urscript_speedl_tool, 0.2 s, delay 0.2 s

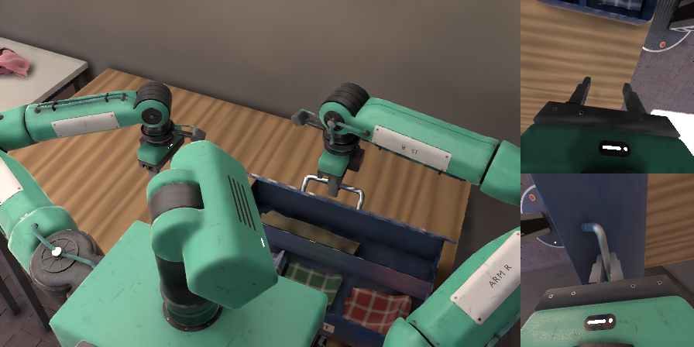R 157 731 723, 3 100 5, 42 -6 90, 12. L -210 807 826, 1 100 0, -42 0 -91, 62. Base. Camera 1041, 0 69 72, 100 -1 0

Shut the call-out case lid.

speedl(in_tool([0.000, -0.091, 0.081, -0.07, -0.02, 0.00]), a=5) # right
rq_move(254) # right
speedl(in_tool([0.000, 0.000, 0.000, 0.00, 0.00, 0.00]), a=5) # left
rq_move(112) # left
set_base([0.000, 0.000, 0.00])
